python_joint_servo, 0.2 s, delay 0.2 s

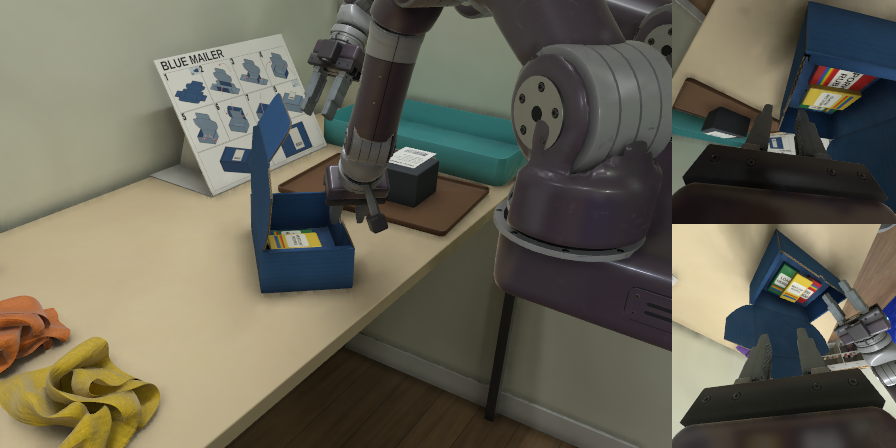R joints 14 81 -8 34 -144 -84 69, 634 -193 237, 0 60 -80, -100 1 1, 37. L joints -31 48 37 76 -25 -19 13, 506 -112 99, 44 -42 -79, 70 72 0, 33. Torso joints 871. Base. Camera -90 764 586, 52 -74 -43, -81 -59 4
right.servo_j([0.236, 1.422, -0.137, 0.600, -2.514, -1.457, 1.207])
right.gripper.move(0.037)
left.servo_j([-0.537, 0.834, 0.643, 1.325, -0.438, -0.335, 0.230])
left.gripper.move(0.033)
torso.move(0.871)
base.move(0.000, 0.000, 0.000)

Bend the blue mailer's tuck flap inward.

right.servo_j([0.236, 1.425, -0.138, 0.596, -2.514, -1.459, 1.209])
left.servo_j([-0.538, 0.873, 0.652, 1.290, -0.408, -0.344, 0.208])
left.gripper.move(0.030)
